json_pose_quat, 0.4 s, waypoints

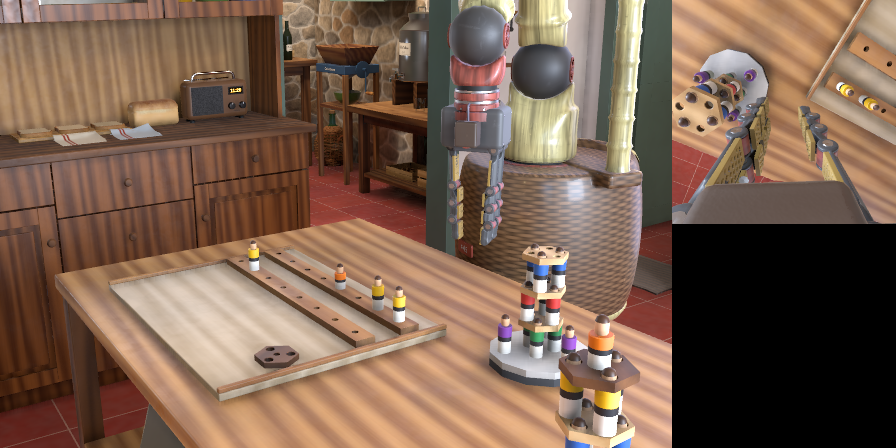R 429 457 200, 0 0 -100, 69 -72 0, 34. Base. Camera 981 1478 537, -30 -91 -28, -95 32 -2
{"arm": {"position": [0.429, 0.457, 0.200], "rotation": [0.001, -0.928, -0.372, 0.001], "gripper": 0.034}, "base": [0.000, 0.000, 0.000]}

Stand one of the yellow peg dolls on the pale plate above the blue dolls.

{"arm": {"position": [0.510, 0.364, 0.106], "rotation": [0.003, -0.927, -0.376, -0.001]}}
